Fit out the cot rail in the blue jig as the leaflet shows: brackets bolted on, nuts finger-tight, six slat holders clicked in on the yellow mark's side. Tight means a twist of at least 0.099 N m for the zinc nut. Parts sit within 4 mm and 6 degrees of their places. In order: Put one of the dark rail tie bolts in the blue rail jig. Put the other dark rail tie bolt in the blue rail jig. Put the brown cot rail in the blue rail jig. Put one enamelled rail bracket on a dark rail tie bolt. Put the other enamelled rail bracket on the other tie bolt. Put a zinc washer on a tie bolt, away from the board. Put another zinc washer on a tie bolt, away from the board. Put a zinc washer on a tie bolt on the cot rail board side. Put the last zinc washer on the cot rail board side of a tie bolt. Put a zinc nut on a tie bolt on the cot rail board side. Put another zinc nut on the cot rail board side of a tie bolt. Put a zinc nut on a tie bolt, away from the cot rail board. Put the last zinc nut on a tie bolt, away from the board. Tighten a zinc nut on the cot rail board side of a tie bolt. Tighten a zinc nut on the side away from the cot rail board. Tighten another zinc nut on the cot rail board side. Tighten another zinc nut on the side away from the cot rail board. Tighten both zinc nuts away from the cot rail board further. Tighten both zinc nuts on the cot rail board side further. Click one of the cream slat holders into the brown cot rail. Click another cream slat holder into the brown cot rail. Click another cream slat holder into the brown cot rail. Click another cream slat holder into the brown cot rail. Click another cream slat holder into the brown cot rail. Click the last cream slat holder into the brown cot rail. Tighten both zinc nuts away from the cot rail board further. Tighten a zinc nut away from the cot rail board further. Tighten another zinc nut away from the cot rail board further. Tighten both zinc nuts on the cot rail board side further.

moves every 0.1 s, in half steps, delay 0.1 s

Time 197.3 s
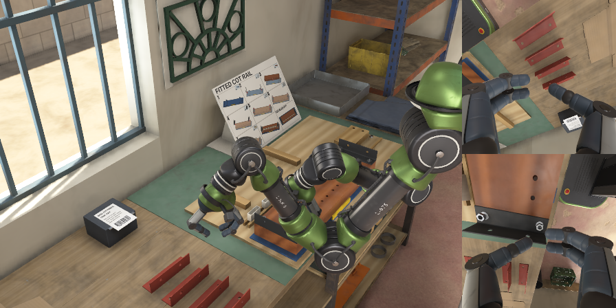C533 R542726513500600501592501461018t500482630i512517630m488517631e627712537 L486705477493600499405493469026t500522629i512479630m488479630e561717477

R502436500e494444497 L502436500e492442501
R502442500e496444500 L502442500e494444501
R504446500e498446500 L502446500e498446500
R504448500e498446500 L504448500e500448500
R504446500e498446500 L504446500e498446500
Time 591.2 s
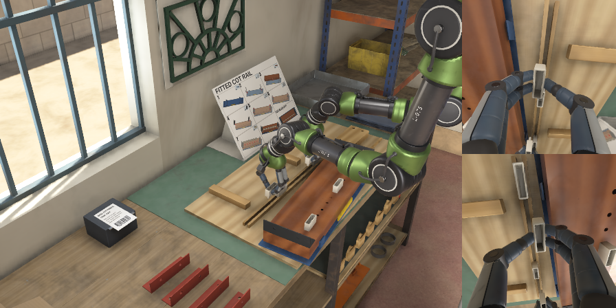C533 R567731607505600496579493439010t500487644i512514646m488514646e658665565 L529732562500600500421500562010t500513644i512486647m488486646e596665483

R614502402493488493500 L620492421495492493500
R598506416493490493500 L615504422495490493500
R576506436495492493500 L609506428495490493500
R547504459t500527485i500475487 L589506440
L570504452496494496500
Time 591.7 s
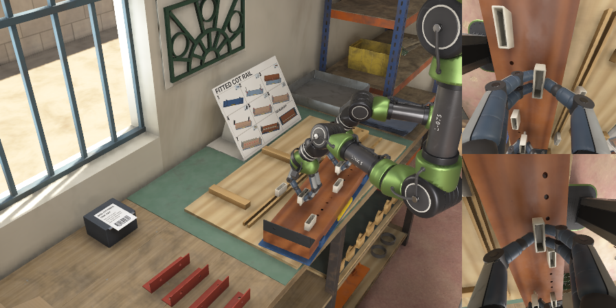C533 R589730588510599493583488446010t500487644i512514646m488514646e680666556 L554729547504600498418505557010t500513644i512486647m488486646e610666464

L542504470
L522502486
hold
hold
hold
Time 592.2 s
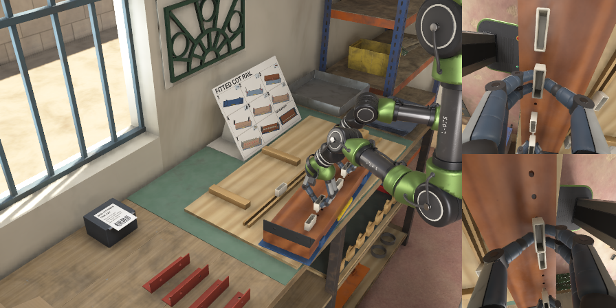C533 R592730586511599492583486446010t500486644i512514646m488514646e683666556 L563730541506600496416507554010t500513644i512486647m488486646e613665457

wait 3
L502500496
hold
hold
Rm500473486
hold
hold
R504502498502496504500 L504504500502500502500
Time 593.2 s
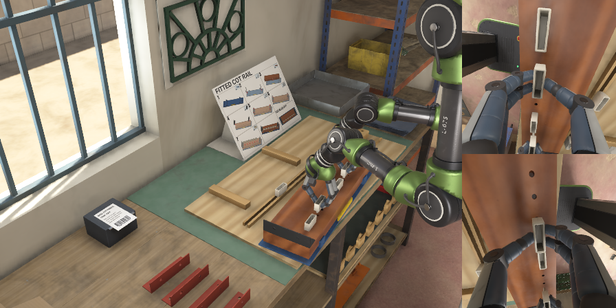C533 R592730586511599492583486446010t500486644i512514646m488513646e683666556 L563730540506600496416507554010t500513644i512486647m488486646e613665456

R506506497503494506500 L506508501504498504500
R506508497 L506510499504498504500t500473485i500528485m500526487
R504510496502498504500 L504510498
R504512498 L502510498
R502514498 L500514500
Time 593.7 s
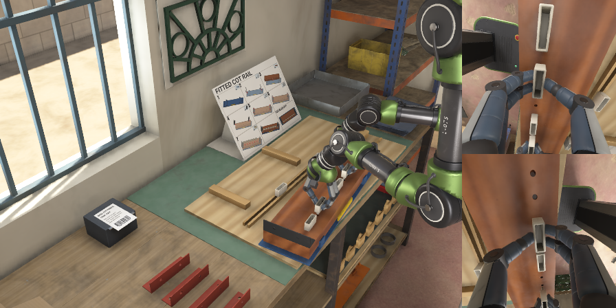C533 R593732586509599494585489448010t500486644i512514646m488513646e685666555 L564732540504600498416505554010t500514644i512486647m488486646e613664455

R502514500 L500514500
R500514500 L500516500
R502512498t500526486
hold
hold
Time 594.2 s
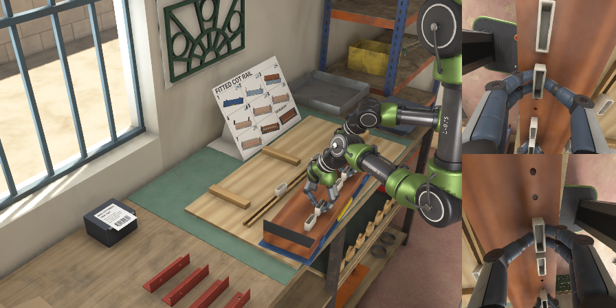C533 R593734586508599494585490448010t500486644i512514646m488513646e685665555 L564734540504600498416505554010t500514644i512486646m488486646e613664456

hold
hold
hold
R502510498 L500508500
R502516500 L500514500
R502520500 L500520500
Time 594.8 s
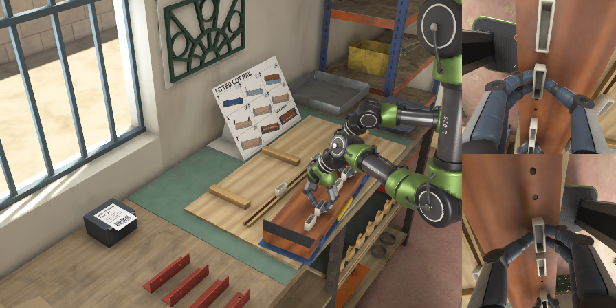C533 R593735586508600494585490448010t500486644i512514646m488513646e685666555 L564735540504600498416505554010t500513644i512486646m488486646e613665456

R502524500 L500524498
R502526498 L500526498
R502528500 L498528498500500500500t500471483i500526488m500525488
R502522500t500529484i500477489m500475488
L500518498
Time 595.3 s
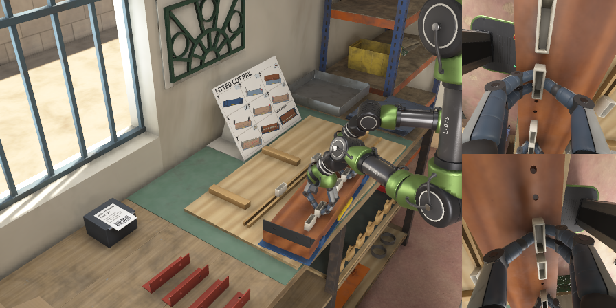C533 R592736586507600494585491448010t500487643i512514645m488514646e684665555 L564736541504600498416504554010t500513643i512486646m488486646e613664456

R502512498 L500512498
R502504498 L500504498
R502500498 L500498498
R502496498 L500496498
L500496498
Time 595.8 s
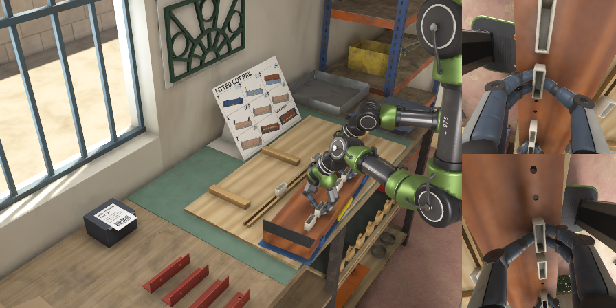C533 R592736586508599494585490448010t500487643i512515646m488514646e684666555 L564736541504600498416505554010t500513643i512486646m488486646e613665456

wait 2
Rt500522488i500482492m500480491 Lt500478489i500521491m500520492
Rt500508497i500494498m500493498 Lt500492497i500507498m500507498
Rt500499500i500501500m500501500 Lt500501500i500499500m500499500
Rt500498500i500502500m500502500 Lt500502500i500498500m500498500
Rt500498500i500503500m500503500 Lt500503500i500497500m500497500
hold
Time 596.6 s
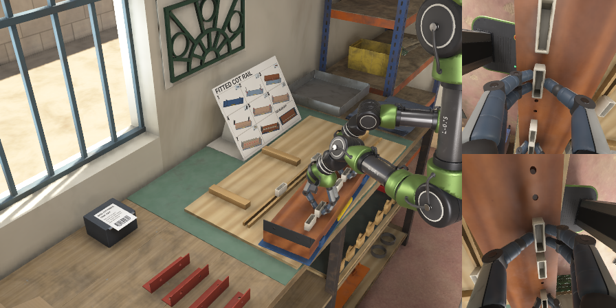C533 R593736586508599494585490448016t500484644i512517646m488516647e685666555 L564736540504600498416504554016t500516644i512483647m488483647e613665456

hold
Li500498500m500498500
Lt500502501
Lt500503501
R502496500 L502496500
R500482500 L500480500
R498464502 L500462500
R498452502 L500452500t500501500
R498452502t500498501m500502500 L500452500
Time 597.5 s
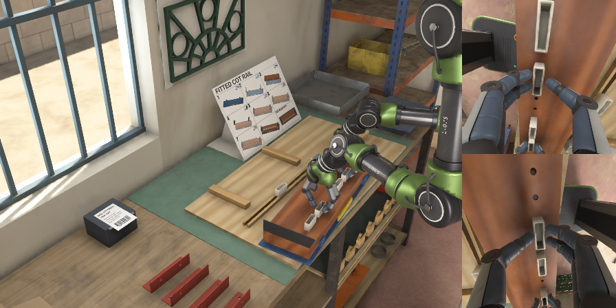C533 R592733586508599494585490448017t500483644i512518646m488518647e685666555 L563733541504600498416504554022t500520645i512480647m488480647e613664455

R500466500t500497501i500501500 L500466500
R500482500t500497501
Rt500497501 L502494498
hold
hold
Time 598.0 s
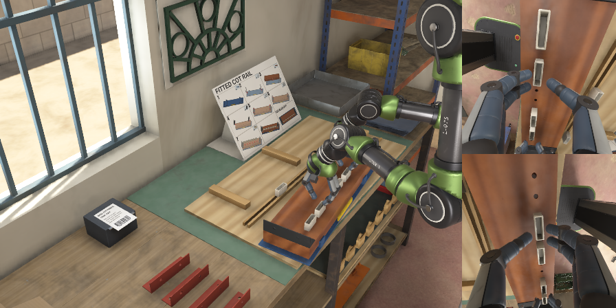C533 R592727586508599494585490448021t500480645i512519646m488519647e685666555 L563727541504600498416504554023t500521645i512480647m488480647e613664455

hold
R492504521503502494500 L488504521500502500500
R481508546505504489500 L473510545502504502500
R465516579510508483500 L451516577502506502500
R455522600513510477500 L437522597502506504500
R449526617515512474500 L426526616502508504500
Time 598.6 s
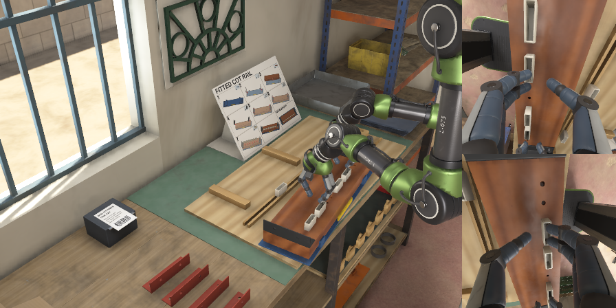C533 R589728593513599496583487446023t500479646i512519646m488520647e678666557 L559728547503600499417504555023t500521645i512480647m488480647e611666461

R444526624515512472500 L424528622502508504500
R448526623515512472500 L426526620504508504500
R451522611515510474500 L433522609504508504500
R464516590512508479500 L446516588
R472510565510506485500 L460512566502506502500
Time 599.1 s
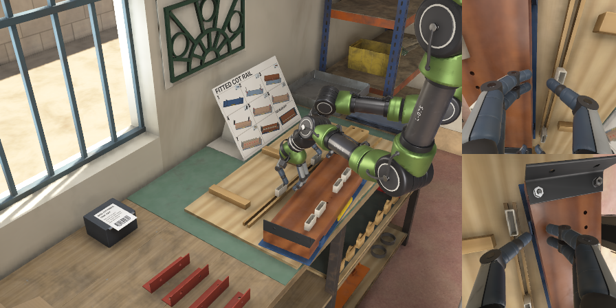C533 R578734618533594504574476438023t500479646i512519646m488520647e650663569 L543734572501600499420501560023t500521645i512480647m488480647e598665486

R486506539 L478506538
R494502517504502496500
hold
R500498498
hold
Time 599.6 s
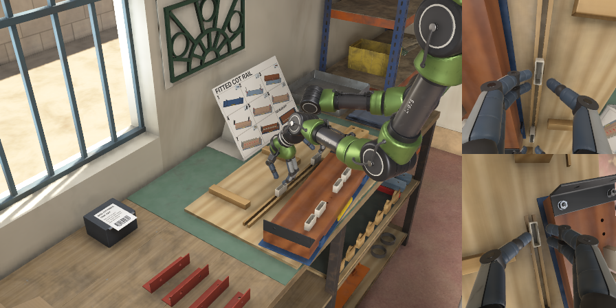C533 R574736627540591507571474434023t500479646i512519646m488520647e640658575 L538736581500600500422500562023t500521645i512480647m488480647e592662495

hold
R500522498 L500522500
R500542496 L498544500502500500500
R502556496 L500556498
R500550498 L500552498
